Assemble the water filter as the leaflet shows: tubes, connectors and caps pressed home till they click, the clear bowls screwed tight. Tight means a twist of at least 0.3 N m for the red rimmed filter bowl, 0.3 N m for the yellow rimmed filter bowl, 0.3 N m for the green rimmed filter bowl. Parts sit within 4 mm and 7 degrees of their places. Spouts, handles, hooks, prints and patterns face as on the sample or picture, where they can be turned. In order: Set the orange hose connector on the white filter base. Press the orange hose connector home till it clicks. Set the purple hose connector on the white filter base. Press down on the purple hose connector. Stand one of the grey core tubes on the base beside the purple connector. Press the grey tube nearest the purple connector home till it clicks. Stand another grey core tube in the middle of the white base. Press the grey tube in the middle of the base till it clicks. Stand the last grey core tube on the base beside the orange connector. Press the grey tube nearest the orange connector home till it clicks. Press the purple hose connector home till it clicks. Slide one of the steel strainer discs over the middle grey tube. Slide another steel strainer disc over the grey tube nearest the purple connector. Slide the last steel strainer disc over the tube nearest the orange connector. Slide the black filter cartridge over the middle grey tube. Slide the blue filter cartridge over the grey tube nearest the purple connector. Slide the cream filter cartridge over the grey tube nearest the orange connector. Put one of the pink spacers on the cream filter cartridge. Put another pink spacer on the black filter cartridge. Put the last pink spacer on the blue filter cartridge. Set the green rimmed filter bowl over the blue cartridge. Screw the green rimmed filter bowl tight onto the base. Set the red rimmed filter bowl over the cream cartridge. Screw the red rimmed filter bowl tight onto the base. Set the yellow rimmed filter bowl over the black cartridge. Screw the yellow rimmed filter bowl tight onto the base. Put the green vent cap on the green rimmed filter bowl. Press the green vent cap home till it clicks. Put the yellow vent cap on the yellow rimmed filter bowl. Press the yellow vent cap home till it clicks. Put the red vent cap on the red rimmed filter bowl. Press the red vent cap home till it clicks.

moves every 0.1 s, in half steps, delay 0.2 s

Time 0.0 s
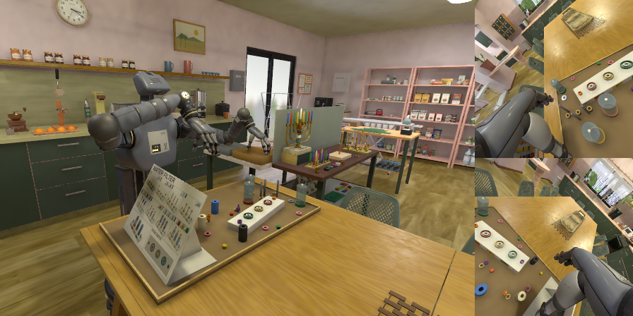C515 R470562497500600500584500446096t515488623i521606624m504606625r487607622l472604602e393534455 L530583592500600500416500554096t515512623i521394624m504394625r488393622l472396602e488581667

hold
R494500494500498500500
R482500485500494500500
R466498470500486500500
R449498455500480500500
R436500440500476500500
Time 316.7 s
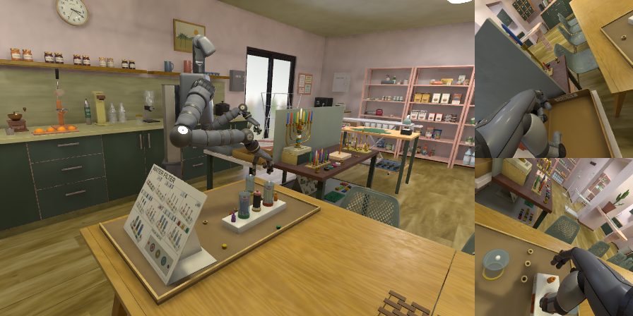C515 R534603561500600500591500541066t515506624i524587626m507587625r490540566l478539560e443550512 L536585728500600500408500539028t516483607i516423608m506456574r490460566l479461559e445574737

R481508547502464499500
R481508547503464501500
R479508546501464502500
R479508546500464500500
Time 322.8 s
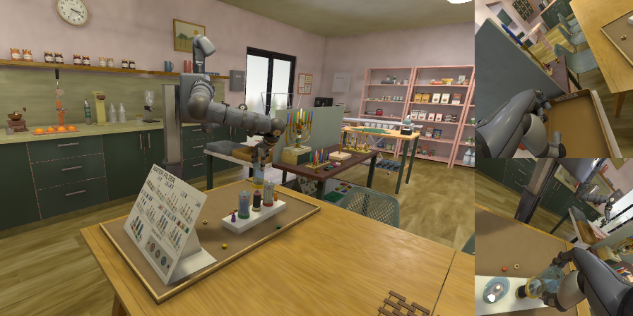C515 R527584523499600501466499594045t515517624i524577626m506577625r490543556l478542551e463520499 L536585728500600500408500539028t516483607i516423608m506456574r490460566l479461559e445574736

hold
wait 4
R499510498
R499518498499498503500
R499522498e518476498
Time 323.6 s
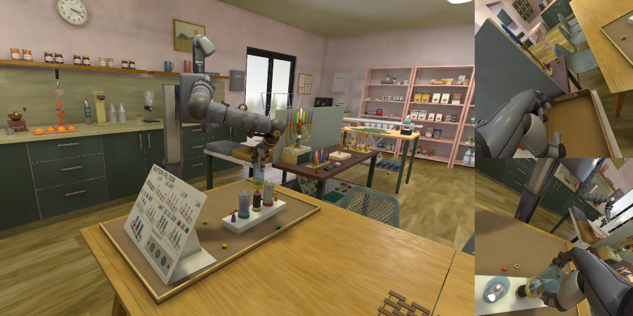C515 R527585523500600501466499594045t515517624i524577626m506577625r490543556l478542551e464519499 L536585728500600500408500539028t516483607i516423608m506456574r490460566l479461559e445574736

R500522500
R500528500
R500532500
R499536498e516500503
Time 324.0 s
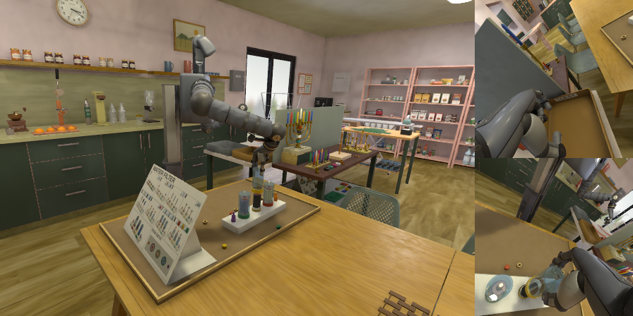C515 R527590523498600500466499594045t515517624i524577626m506577625r490543556l478542551e466516498 L536585728500600500408500539028t516483607i516423608m506456574r490460566l479461559e445574737

R502540499
R503542501
R498548501
R498554501
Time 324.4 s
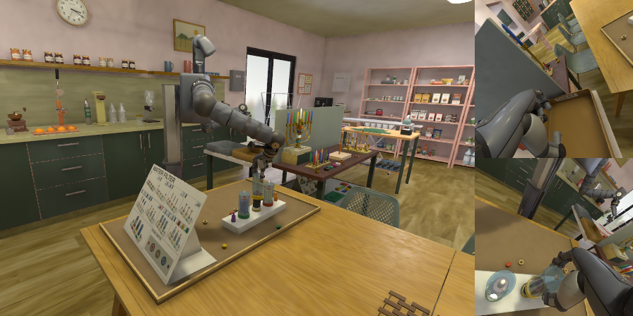C515 R527598523498600500466499594045t515517624i524577626m506577625r490543556l478542551e469517499 L536585728500600500408500539028t516483607i516423608m506456574r490460566l479461559e445574737

R501548502
R500536500
R500524500
R500518500
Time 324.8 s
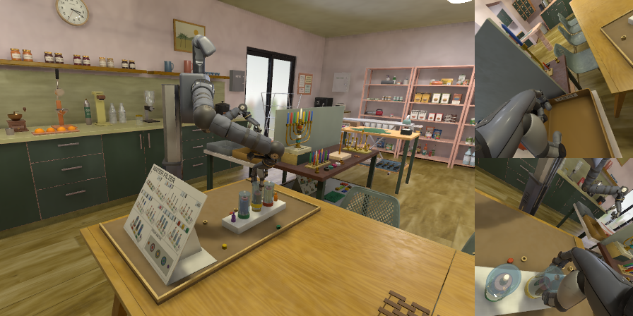C515 R527607523498600500466499594045t515517624i524577626m506577625r490543556l478542551e469529501 L536585728500600500408500539028t516483607i516423608m506456574r490460566l479461559e445574736

R500510500
R500506500
hold
hold
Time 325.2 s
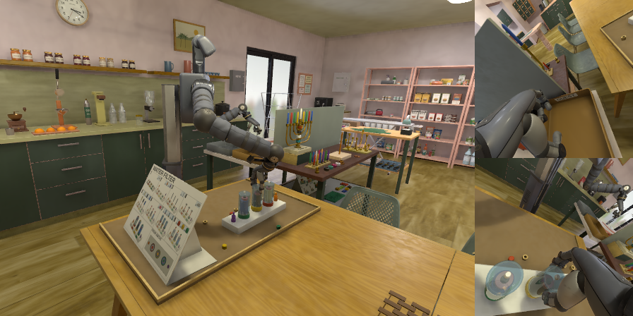C515 R527611523499600500465499594045t515517624i524577626m506577625r490543556l478542551e469532502 L535585728500600500408500539028t516483607i516423608m506456574r490460566l479461559e445574736

R499504498500528500500
R499504498500554500500t501519497i499490498m499491498
R499504498500560500500e474442482
R500504500500558500500
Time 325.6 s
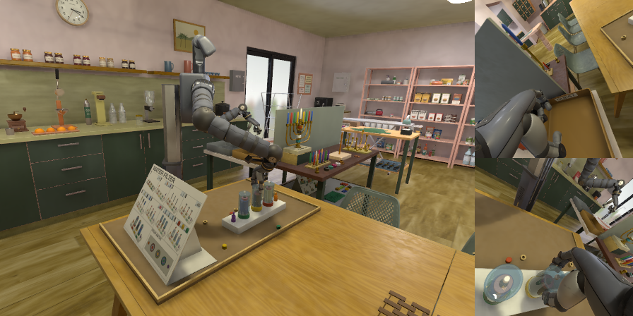C515 R527611523499600500472499596045t515517624i524577626m507577625r490543556l478542551e468531502 L536585728500600500408500539028t516483607i516423608m506456574r490460566l479461559e445574736

R500504500500556500500t502518497i499491499m500491498e465472491
R500504500500556500500e442510500
R497504499500556500500t501518497m500492498
R497502499500552500500t501513498i499494499m500494499e437524508
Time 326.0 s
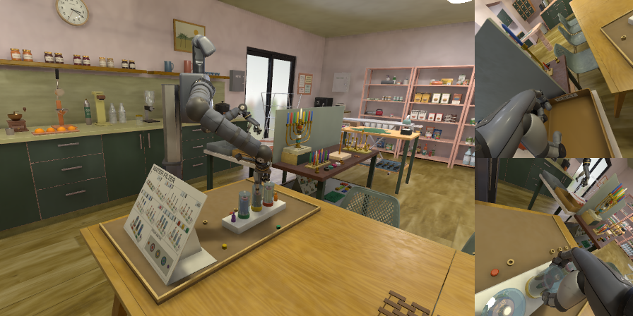C515 R527611523499600501519499598045t515517624i525576625m506577625r490543556l478542551e462521499 L536585728500600500408500539028t516483607i516423608m506456574r490460566l479461559e445574736

R499502498500536500500t500504500i500498500m500498500
R500502500500520500500t501499500i500501500m500501500e475518507
Rt501498500i500502500m500502500
Rt501497500i500503500m500503500
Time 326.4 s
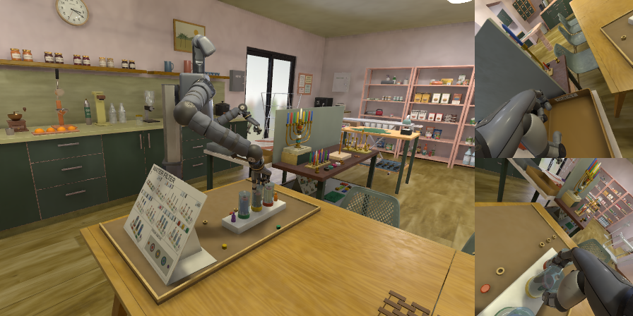C515 R527611523499600501548499588047t514516624i525577625m506578626r490543556l478542551e450525500 L536585728500600500408500539028t516483607i516423608m506456574r490460566l479461559e445574736

Rt501496500i500504500m500504500
Rt500496500i499504500m500504500r500499502l500499501
R500500500r500498506l501498505
R500500500500486500500t500499500r500498505l500499504
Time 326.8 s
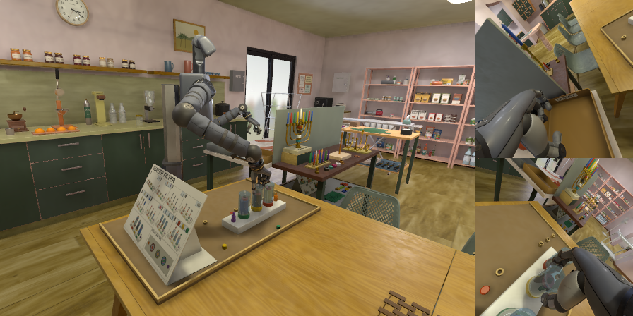C515 R527611523499600501550499587054t515512624i525581625m506581625r490543556l478541551e449527500 L536585728500600500408500539028t516483607i516423608m506456574r490460566l479461559e445574736

R500500500500462500500r500497505l501499506
R503500501500442500500r500498503
R503498501500432500500r500499503l501499504e569490496
R502498499499428498500l500500502
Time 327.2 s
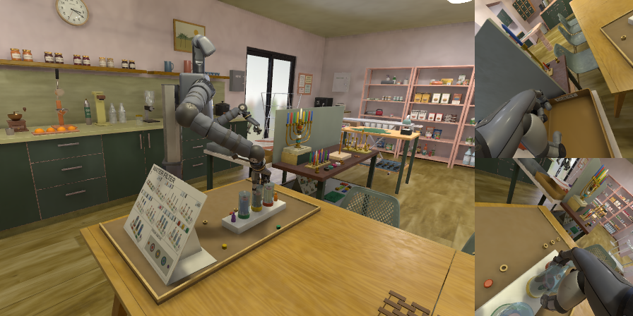C515 R526611523499600501533499594058t515511624i524583625m506583625r490540562l478540556e452527500 L535585728500600500408500539028t516483607i516423608m506456574r490460566l479461559e445574736

R499498498499424498500r500501502e551532511
R498498501500420500500l500500501
R501498502500416500500
R503498501500406500500r500500501
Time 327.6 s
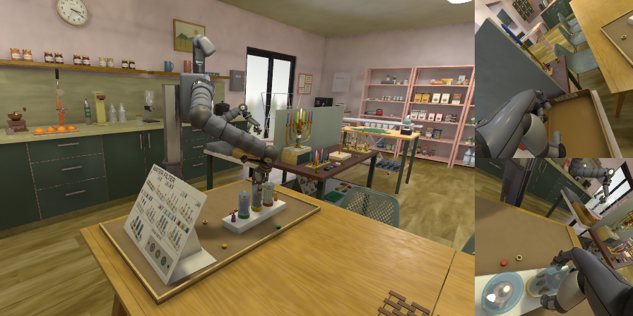C515 R527611523500600500479500598058t515511624i524583625m506583625r490540565l478539559e464529501 L536585728500600500408500539028t516483607i516423608m506456574r490460566l479461559e445574736

R501500502500398500500
R501500502499396498500
R501498502499398498500t500505500i500495500m501495500e541504513
R501498502498414501500e536486504
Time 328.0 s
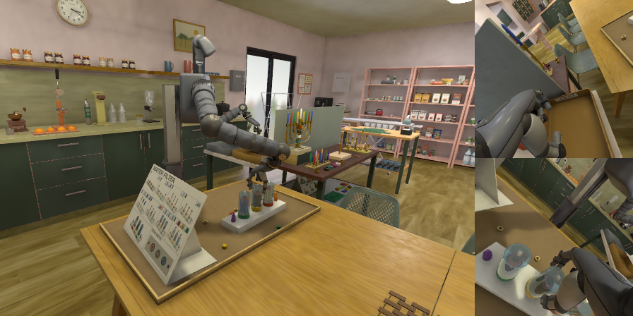C515 R527611523500600500427499568058t515511624i524583625m506583625r490540566l478539560e475538506 L536585728500600500408500539028t516483607i516423608m506456574r490460566l479461559e446574737

R500498500498434501500t500505500i500495500m500495500
R500500500500464500500t500504500i500495500m500495500
R500500500500494500500t500499500i500499500m500495500
R500500500500528500500t500501500m500499500
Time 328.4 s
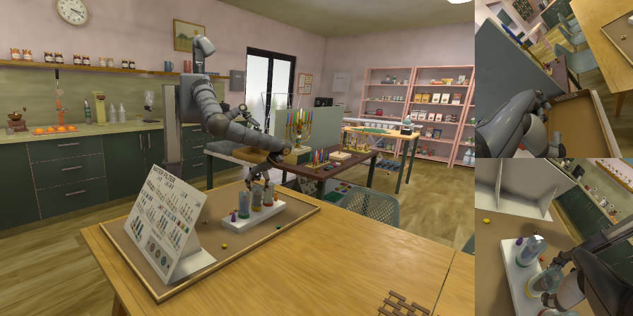C515 R527611523500600500400500508049t515514624i524578625m506578625r490540566l479539560e482537507 L536585728500600500408500539028t516483607i516423608m506456574r490460566l479461559e445574737

R500502500500558500500t500508499i499496499m500497499r500501499l500500499
R500502500502584499500t501516498i499493499m499494498r500500497l501500497
R500500500502600499500t501518497i499491499m499492498
R500500500500608500500r500500497
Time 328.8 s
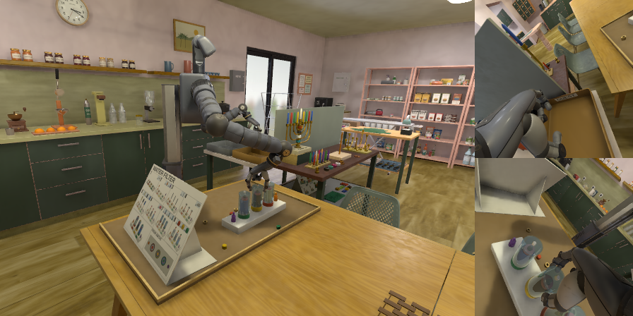C515 R527611523500600500406500534048t515515624i524577625m507577626r490540565l478539559e481537507 L536585728500600500408500539028t516483607i516423608m506456574r490460566l479461559e446574737

R498500501500608500500t501518497i499490499m500491498r500500497l501500497
R498500501500604500500r500500497e459424470
R500500500499598498500t502518497r500500497
R501500502501582497500t503518497r500500497l500500498
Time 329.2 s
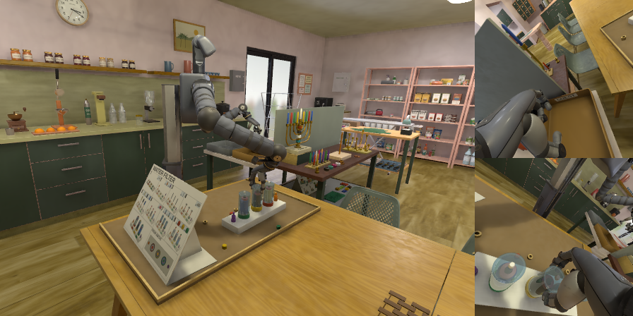C515 R527611523500600500458500591046t514516624i523577625m506577625r490540562l479539556e473530502 L536585728500600500408500539028t516483607i516423608m506456574r490460566l479461559e446574737

R501500502501564497500t502514498i499493499m500493498
R500500500500540500500t501506500i500497500m500497500r499500500l500500499
R500500500500520500500t499500500i500501500m500501500r500500502l500500501
R500500500500508500500t499498500i500502500m500502500
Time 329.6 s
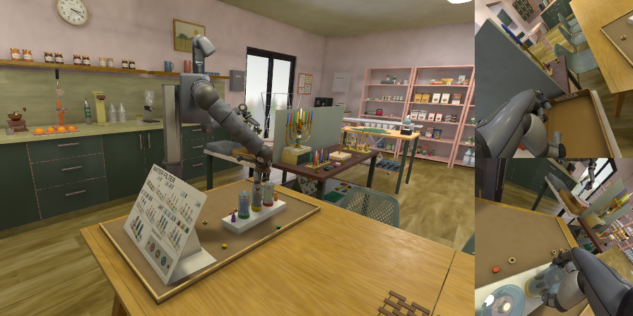C515 R527611523500600500512500599046t515516624i523577626m506577625r491540559l479539553e471510498 L536585728500600500408500539028t516483607i516423608m506456574r490460566l479461559e446574737

Rt499497500i500503500m500503500
Rt500496500i500504500m500504500
Ri500504500m500504500r500500502l500500502
hold
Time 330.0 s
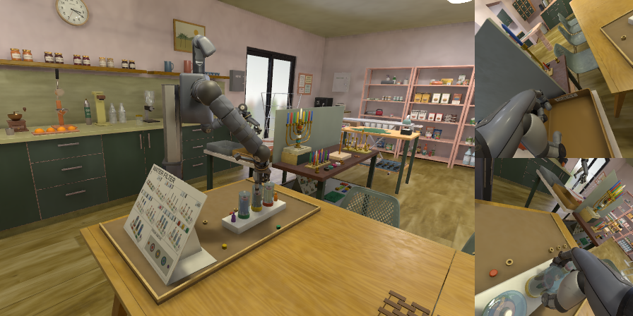C515 R527611523500600500518500598052t514513625i524579626m506579626r491540560l479539554e473505499 L536585728500600500408500539028t516483607i516423608m506456574r490460566l479461559e446574737

R499500503502484499500
R499500503502458499500t501500500r500500502l500500502
R499500498500436500500
R499500496497420499500r500500502
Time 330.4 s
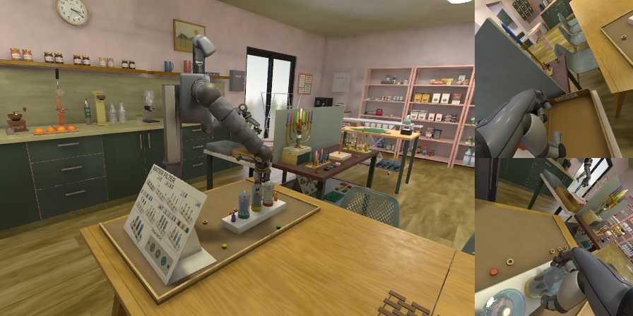C515 R527611524500600501509499600058t514510625i524583626m506583625r491539562l478539556e472507499 L536585728500600500408500539028t516483607i516423608m506456574r490460566l479461559e446574737

R499500498498408501500l500500502
R503500501498398501500r499500502
R503500503498392501500
R501500502498390501500r500501501
